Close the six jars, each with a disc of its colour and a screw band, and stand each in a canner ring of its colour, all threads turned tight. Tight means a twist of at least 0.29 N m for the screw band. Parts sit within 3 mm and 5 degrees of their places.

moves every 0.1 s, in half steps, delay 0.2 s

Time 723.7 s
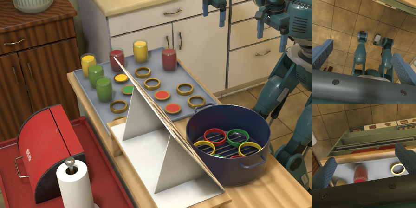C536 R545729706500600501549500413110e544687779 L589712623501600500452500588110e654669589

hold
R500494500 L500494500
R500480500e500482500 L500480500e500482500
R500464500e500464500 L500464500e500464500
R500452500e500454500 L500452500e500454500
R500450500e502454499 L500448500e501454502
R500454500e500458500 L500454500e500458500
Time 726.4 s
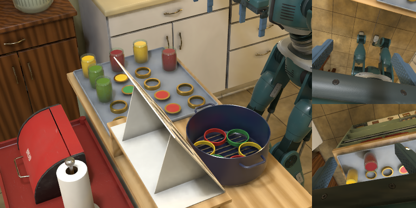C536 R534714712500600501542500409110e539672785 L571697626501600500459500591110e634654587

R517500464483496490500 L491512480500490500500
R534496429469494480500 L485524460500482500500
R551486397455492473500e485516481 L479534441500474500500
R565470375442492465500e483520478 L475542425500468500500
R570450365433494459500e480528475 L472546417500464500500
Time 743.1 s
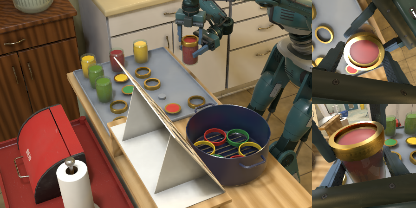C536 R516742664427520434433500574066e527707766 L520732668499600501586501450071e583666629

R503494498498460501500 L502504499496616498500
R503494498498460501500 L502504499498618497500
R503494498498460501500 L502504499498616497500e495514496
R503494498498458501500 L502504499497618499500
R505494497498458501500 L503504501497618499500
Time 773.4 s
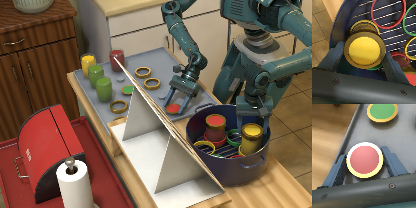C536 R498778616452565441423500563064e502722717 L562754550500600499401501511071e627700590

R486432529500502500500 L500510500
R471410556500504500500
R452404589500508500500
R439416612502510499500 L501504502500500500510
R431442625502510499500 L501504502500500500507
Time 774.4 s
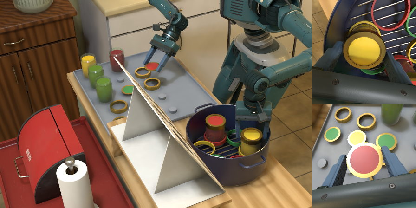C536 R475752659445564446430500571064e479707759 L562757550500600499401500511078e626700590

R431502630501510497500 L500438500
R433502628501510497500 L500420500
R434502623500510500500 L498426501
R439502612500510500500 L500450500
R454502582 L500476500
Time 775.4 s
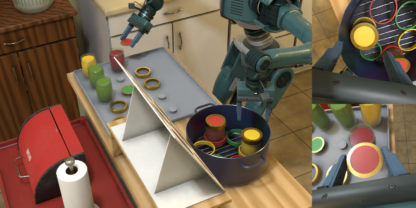C536 R450752706439564454440500580064e488704805 L562738550500600499401500511078e625698589

R499500498 L500500500500498500500
R488500489 L500494500500490500500
R473500478 L499488498500476500500
R454500461 L499480498500456500500
R446500452 L500476500500438500509
R456504460 L500482500498428501500
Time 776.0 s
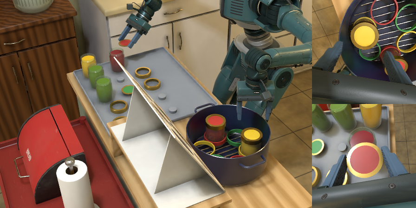C536 R446752703439564454440500580064e485704800 L562736550500600499400500499078e624698589

R471508476 L498490504498424501500
R489510491 L490496517501422502500
R496510498 L476498536501422502500
R500512500 L453500566500422500500
R501514502 L433500594500420500500
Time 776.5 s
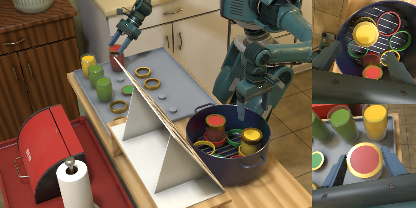C536 R438754696439564454440500580064e483705794 L561733552501600499422500438087e623698589

R501518502 L422500609501422502500
R501520502501500497518 L418502617501422502500e454496493
L414502619501420502500e440494490
L415502616500420500500e427492492
L418508617501422502500e419492495
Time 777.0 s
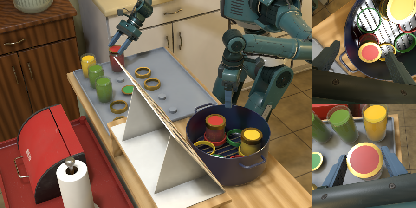C536 R438756696438564454440499580071e483706794 L543733579501600500481500402087e613697587

R502498499498500501500 L417518620501420502500
R499506498495500506500 L416532618501420502500
R496518498489500515500 L417540615501422502500
R493528497478500527500 L423540611499426503500
R495534496470500538500 L430538603501432502500
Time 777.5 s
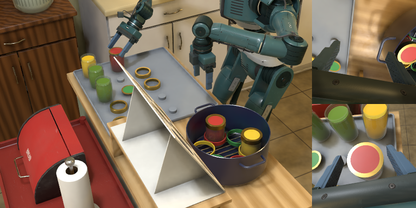C536 R438758695437561452440500580082e483709794 L522738610501600500550499413087e589697587

R497536495468500541500 L426540604501430502500
R495532493468500539473 L422542609501426502500e394508543
R498524494477500530500 L418544614499422503500
R502514499486500519500 L418544617499422503500
L419544616501422502500
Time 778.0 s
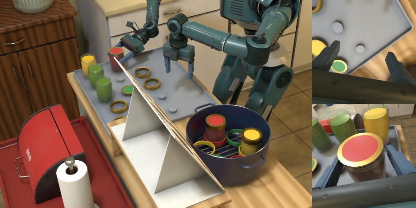C536 R437767695423526442440501580077e490729797 L502749638501600501592499461087e561700598

R502502499498498501500 L419544616501422502500
L418544617498422501500
L416546618498424501500
R500494500 L423540606499438503500
R499480503 L433536594501456502500
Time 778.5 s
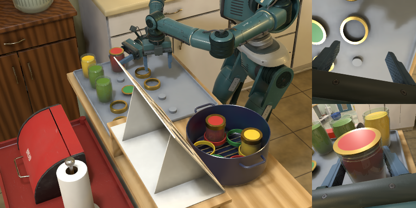C536 R437767695422519441440500580065e490731797 L482760669501600500595499530087e537706624

R492450517 L452526564501476502500
R479420541 L473514535
R476420553 L490504510
R476436550
R485466535
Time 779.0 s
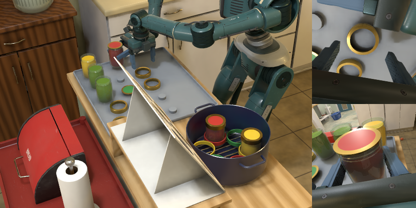C536 R434756700422520441440500580065e491723805 L469767688501600500584499555087e529709643

R493486515
hold
hold
hold
hold
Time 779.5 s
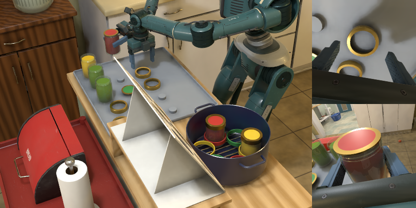C536 R431750706422520441440500580065e492720809 L469767688500600500584499555087e529709642

L500510500
L498524501
L498542501
L497552499
L499548498
L500530500498500501471
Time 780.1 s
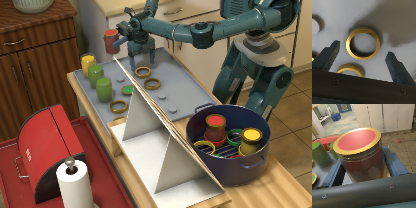C536 R431750706422519441440500580065e492720808 L469774688501600500584499555087e529713644

L500514500
hold
hold
hold
hold
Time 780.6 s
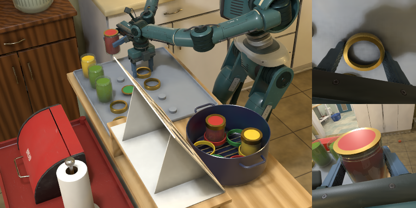C536 R431750706422519441440500580065e492720808 L468779688500600500584500555071e529715645

L500496500
L500480500
L500456500
L500420500
L501386502
L501366502502500499500
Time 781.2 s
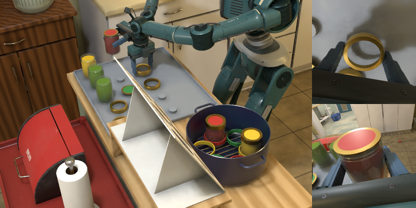C536 R431750706422519441440500580065e492720808 L468770688500600500584500555071e529710643

R504496499500502500500 L501362502
R516496491500506500500 L500362500
R534494479500510500500 L504374499
R564494459500518500500e478518447 L515404487
R587490443501526502500 L525442473
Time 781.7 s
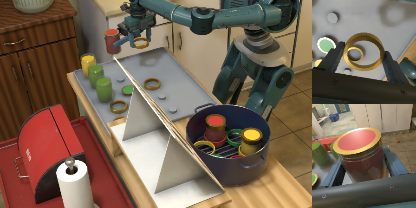C536 R435750704420520444443500582065e491721806 L468735688500600500584500555071e528692644

R602486430501532502500 L530474462
R608486428500534500500 L531492464e521494449
R600486437500530500500 L521502478e513492469
R586488446499526503500 Le507496488
R556492464498518501500
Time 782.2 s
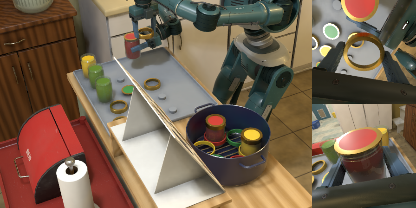C536 R459747687408520467467500594065e486732776 L475728680500600500584500555071e532688634

R530496480500510500500
R510496493
hold
hold
hold
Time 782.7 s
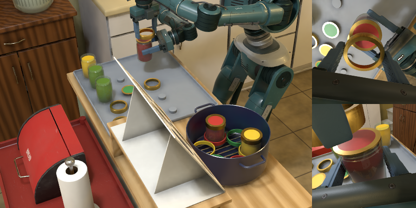C536 R467746682405520476476500597065e487736763 L475728680500600500584500555071e532688634

L494500509
L489500515
L486502522
L486506519
L492514513
L498524504
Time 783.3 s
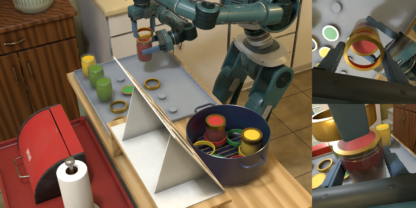C536 R467746682405520476475500597065e487736763 L472728684501600500584499555071e531688639

L500530500
L499532498
L500524500
L501516502
R502494499498496501500 L501510502500508500500
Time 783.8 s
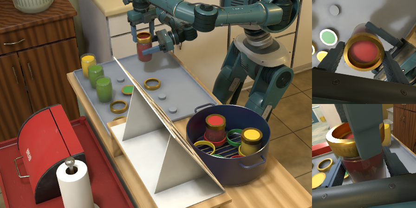C536 R467746682405520476475499597065e487736763 L472735684501600500584500555071e530691638

R501494497498490501500 L501510502500522500500
R501494497498480501500 L501508502500552500500
R499494496498468501500 L503508501500580500500
R501498494500460500500 L503506501499600498500
R502496496502456499500 L503506501497612499500
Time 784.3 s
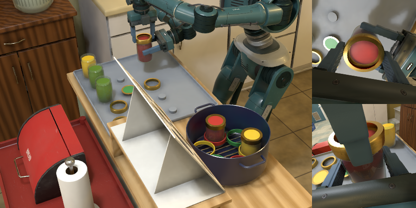C536 R467746682409519463462501593065e486735770 L472736685500600501597500524070e530692638

R502496496503454501500 L503506501497616499500
R504498495503452501500 L502506499497618499500
R505498497500452500500 L502506499497616499500
R505498497499452498500 L502504499497616499500
R505496497499454498500 L502504499499618498500
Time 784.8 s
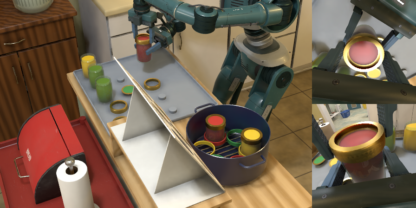C536 R468746680432519429428499569065e486725791 L472736685500600500571500430070e530692638

R505496497499454498500 L500504500499618498500
R505496497499454498500 L500504500500618500500
R506496498498452497500 L500504500500618500500
R506494498498452497500 L501504502500618500500
R505494497497454499500 L501504502500616500500
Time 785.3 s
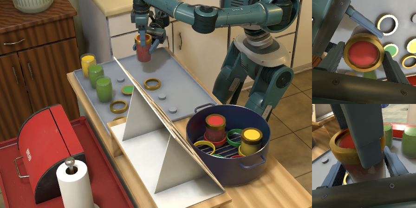C536 R470746679468520407405499532065e489718803 L472736684500600499474500403070e530692638

R505494497499456498500 L501504502499618498500
R503496498499454498500 L501506502501618497500
R503496498501454497500 L502506503501618497500
R503496498501454497500 L504506502500618500500
R503494498501456497500 L504504502500618500500
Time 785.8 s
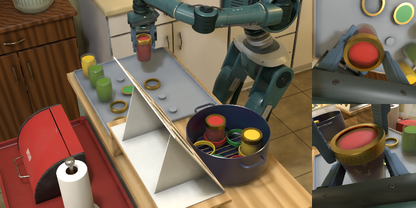C536 R472746679510520402401499489065e489720802 L472737684500600500404500474070e530692638

R501494497499456496500 L502504503499618498500
R501492497499456496500 L502502503499618498500
R499492498499456496500 L502504503499618498500
R501492497502456496500 L505504504501618497500
R499494498502456496500 L505504504501618497500
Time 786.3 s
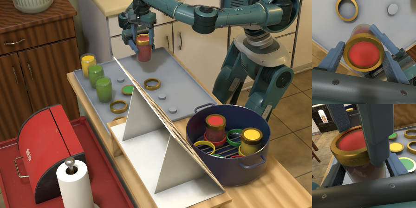C536 R473746680549520415414498449065e484722790 L471737684500600499429500570070e530692638

R499494498501456497500 L505504504501618497500
R497494499501458497500 L506504505501614497500
R496494498502464499500 L506504505499600496500
R496494498502470499500 L508504504499586496500
R496494498502478499500 L508504504499562496500
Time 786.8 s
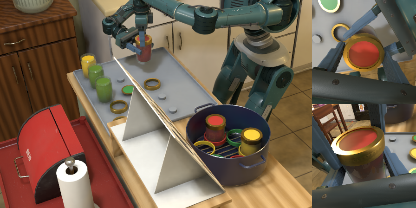C536 R475746681579520442441499419065e481720767 L471737684499600500520501598070e530692638

R496494498501486497500 L508504504501540497500
L506504505501522497500
hold
hold
R497494495
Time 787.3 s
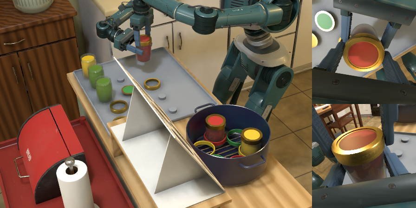C536 R475746682586520453452500412065e481720757 L471737684498600499550501586070e530692638

hold
hold
L508504504502502496512
hold
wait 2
L500498500499492498500
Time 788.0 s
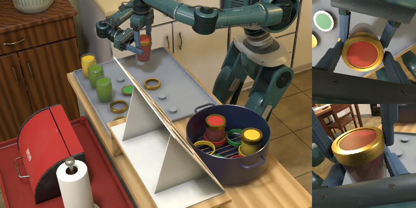C536 R474746681586519452451500413065e481719757 L472738684499600500551500586082e530693637

L500498500500478500500
R499500498500500500500 L497494499500454500500
L495492496500426500500
R500498500 L494492495500416500500
L497494495501428502500
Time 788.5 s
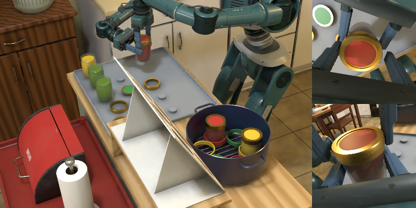C536 R474746681586519452451500413065e481719757 L472737684500600500529500596083e530692638

L499496498501452502500
L499498498500478500500
L500500500500494500476
hold
hold
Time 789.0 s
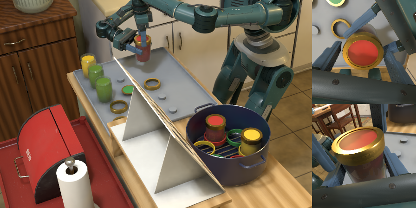C536 R474746681585519452451500413065e481719757 L471736683500600500484500599082e530692638

L500500500500500500500
hold
hold
L501500502500508500500
L501500502500522500500
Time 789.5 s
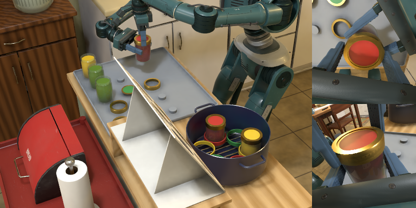C536 R474746681586519452451500413065e481719757 L471736683500600500484500599071e530692638

L501500502500546500500
L501500502502576499500
L501500502502584499500
L501500502502572499500
L501500502502548499500
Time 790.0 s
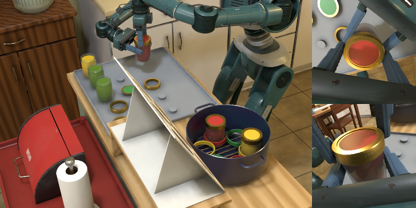C536 R474746681586519452451501413065e481719757 L471736683500600499530501595071e530692638

L501500502502524499500
hold
hold
L501500502502500499511
hold
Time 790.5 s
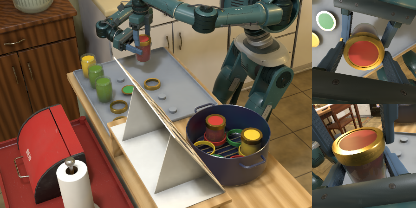C536 R474746681585519452451501413065e481719757 L471736683500600499551501586071e530692638

L500500500
hold
L500500500502498499500
L500500500500486500500
L500500500500468500500
